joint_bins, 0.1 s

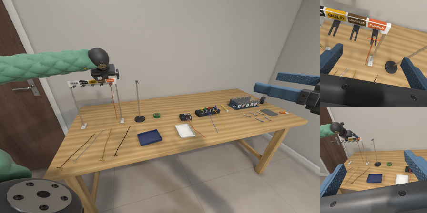R joints 53 24 -19 143 -113 70 19, 530 -6 532, 40 92 -7, 92 -39 5, 110. L joints 41 106 -32 121 -123 77 76, 596 740 405, 50 58 -64, 76 -65 0, 110. Torso joints 618. Camera 134 54 630, 73 48 -48, 55 -83 0

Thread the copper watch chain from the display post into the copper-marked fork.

128 128 128 128 128 128 128 255 129 129 129 129 129 129 128 255 128
